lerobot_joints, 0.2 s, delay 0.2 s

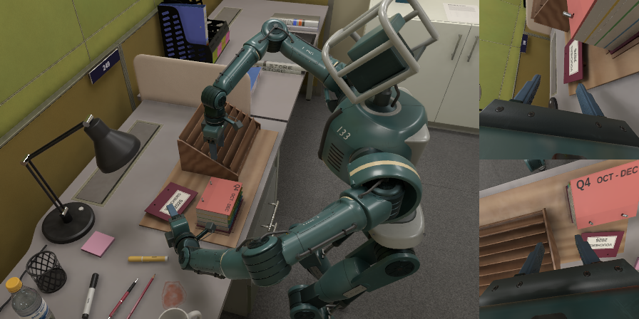R joints 115 29 -123 95 112 -70 -111, 482 -138 181, 0 0 -100, 22 97 0, 60. L joints 86 36 -129 76 -126 -34 124, 596 101 99, 46 -85 -25, -13 22 -97, 70. Torso joints 350. Base. Camera 315 867 1047, 7 -74 -67, -100 -8 -2
{"right_j1.pos": 115.3, "right_j2.pos": 28.6, "right_j3.pos": -122.5, "right_j4.pos": 95.0, "right_j5.pos": 111.6, "right_j6.pos": -69.9, "right_j7.pos": -111.0, "right_grip.pos": 55, "left_j1.pos": 86.3, "left_j2.pos": 36.5, "left_j3.pos": -129.5, "left_j4.pos": 76.1, "left_j5.pos": -126.5, "left_j6.pos": -33.5, "left_j7.pos": 123.8, "left_grip.pos": 64, "t1.pos": 350.3, "forward.pos": 0.0, "left.pos": 0.0, "turn_left.pos": 0.0}

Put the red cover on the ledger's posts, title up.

{"right_j1.pos": 115.3, "right_j2.pos": 28.6, "right_j3.pos": -122.6, "right_j4.pos": 95.1, "right_j5.pos": 111.5, "right_j6.pos": -69.8, "right_j7.pos": -110.9, "right_grip.pos": 55, "left_j1.pos": 76.5, "left_j2.pos": 30.4, "left_j3.pos": -124.4, "left_j4.pos": 64.9, "left_j5.pos": -126.7, "left_j6.pos": -38.3, "left_j7.pos": 122.0, "left_grip.pos": 64, "t1.pos": 351.2, "forward.pos": 0.0, "left.pos": -0.1, "turn_left.pos": 0.0}
